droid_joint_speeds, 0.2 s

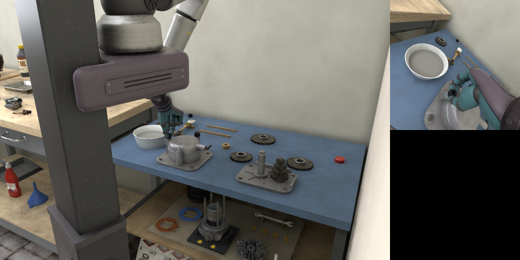R joints -22 82 24 110 20 -52 -30, 351 296 89, -1 1 -100, 87 48 0, 13, tips 13 32 124, 24 58 125, 7 60 124, -10 40 62, -21 40 56. Torso joints 949. Base. Camera -314 -638 572, 60 70 -38, 76 -65 -1

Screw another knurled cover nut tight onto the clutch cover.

[-0.21, 0.23, 0.52, -0.42, 1.73, -0.78, 0.47, 1.00, -0.003, -0.023, 0.019, 0.007, 0.020, 0.012, 0.000, 0.012, 0.005, 0.000, 0.000, -0.007, 0.000, 0.000, 0.000, 0.000, 0.000, 0.000, 0.00]
